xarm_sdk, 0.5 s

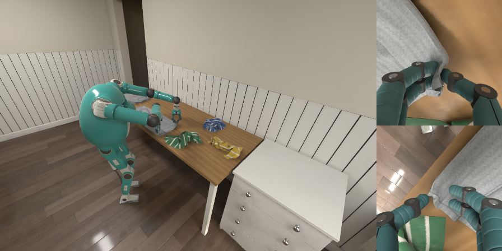R 366 -24 854, 0 -4 -100, 21 98 -4, 28, tips 0 -23 145, 12 22 148, -12 21 148. L 561 111 853, 0 -1 -100, 98 -21 0, 0, tips 0 8 143, 12 -8 144, -12 -8 144. Base. Camera 346 -1262 1666, 21 83 -52, 98 -21 5
right.set_servo_cartesian([366.4, -24.4, 854.4, -177.4, 0.3, 167.7])
right.set_gripper_position(187)
right.move_thumb(0.0, -23.3, 144.6)
right.move_index(11.5, 22.0, 147.8)
right.move_middle(-11.5, 21.3, 147.8)
left.set_servo_cartesian([561.0, 110.6, 853.2, -180.0, 0.3, 78.1])
left.set_gripper_position(0)
left.move_thumb(0.0, 7.8, 142.9)
left.move_index(11.5, -8.2, 144.2)
left.move_middle(-11.5, -7.7, 144.1)
base.move(0.0, 0.0, 0.0)

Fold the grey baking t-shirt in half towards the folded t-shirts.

right.set_servo_cartesian([367.0, -28.3, 851.2, -175.2, 0.4, 167.7])
right.set_gripper_position(298)
right.move_thumb(0.0, -32.5, 145.7)
right.move_index(11.5, 31.2, 147.1)
right.move_middle(-11.5, 30.9, 147.0)
left.set_servo_cartesian([561.0, 110.5, 853.1, -180.0, 0.3, 78.1])
left.move_thumb(0.0, -16.2, 127.9)
left.move_index(11.5, 9.9, 135.4)
left.move_middle(-11.5, 10.0, 135.0)
base.move(0.2, 0.1, 0.0)
